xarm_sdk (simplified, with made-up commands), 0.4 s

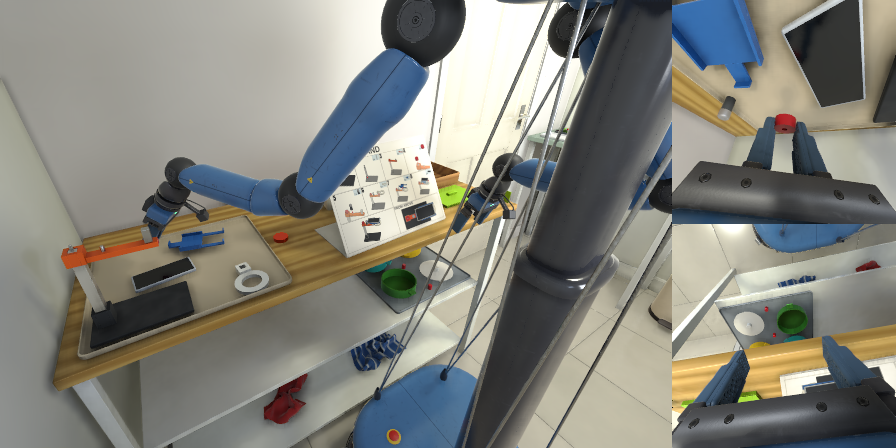R 226 -208 42, 35 0 -94, 0 100 0, 94. L 564 653 94, 30 50 -81, -86 52 0, 25. Base. Camera -307 584 538, 75 -44 -50, -51 -86 -1
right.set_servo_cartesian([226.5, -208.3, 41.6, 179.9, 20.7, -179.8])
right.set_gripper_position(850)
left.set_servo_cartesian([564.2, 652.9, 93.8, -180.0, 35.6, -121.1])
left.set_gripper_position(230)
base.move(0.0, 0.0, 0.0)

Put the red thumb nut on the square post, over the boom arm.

right.set_servo_cartesian([226.4, -208.3, 41.6, 179.9, 20.7, -179.8])
left.set_servo_cartesian([505.0, 687.2, 162.8, -179.9, 34.5, -116.0])
left.set_gripper_position(164)
base.move(0.0, 0.1, 0.0)
